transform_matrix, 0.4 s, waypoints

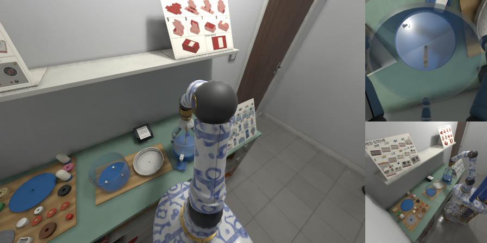R 428 -154 1038, 1 -1 -100, 84 54 1, 142, tips 0 -96 137, 83 47 138, -83 48 138. Base. Camera 13 109 1622, 63 -36 -69, -50 -87 0
matrix: -0.545 0.839 0.014 0.428 0.839 0.545 -0.010 -0.154 -0.016 0.006 -1.000 1.038; gripper: 0.142; thumb: 0.000 -0.096 0.137; index: 0.083 0.047 0.138; middle: -0.083 0.048 0.138
base: 0.000 0.000 0.000

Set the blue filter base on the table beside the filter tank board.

matrix: -0.325 0.946 0.005 0.371 0.946 0.325 -0.005 -0.135 -0.006 0.003 -1.000 1.040; thumb: 0.000 -0.064 0.147; index: 0.037 0.021 0.149; middle: -0.038 0.022 0.149
